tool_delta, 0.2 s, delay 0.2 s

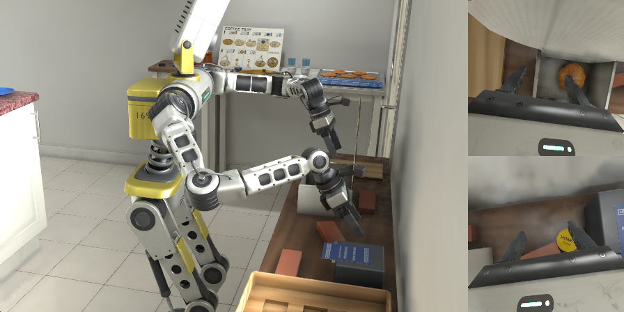R 332 656 1282, 57 82 -7, -13 0 -99, 83. L 336 586 1667, 41 90 -15, -31 -2 -95, 76. Base. Camera 732, 1 35 94, 100 -2 0

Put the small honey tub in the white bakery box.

R482523471488498516495 L522412491491516513468 B500500500
